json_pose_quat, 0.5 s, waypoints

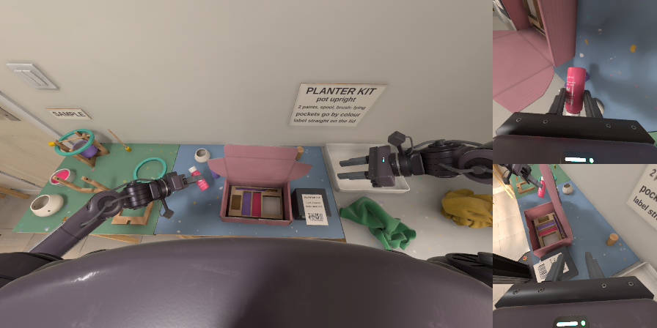R 384 -311 228, 28 65 -71, 92 -40 0, 40. L 414 197 102, 55 -62 -56, 8 71 -70, 33. Base. Head 0 58. Camera 122 0 685, 53 0 -85, 0 -100 0
{"right": {"position": [0.384, -0.311, 0.228], "rotation": [0.211, -0.773, -0.507, -0.318], "gripper": 0.040}, "left": {"position": [0.414, 0.197, 0.102], "rotation": [0.281, -0.074, 0.881, -0.374], "gripper": 0.033}, "base": [0.000, 0.000, 0.000], "head": [0.001, 1.014]}

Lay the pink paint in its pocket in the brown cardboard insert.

{"left": {"position": [0.388, 0.164, 0.118], "rotation": [0.147, -0.465, 0.792, -0.368], "gripper": 0.029}, "head": [-0.004, 1.013]}
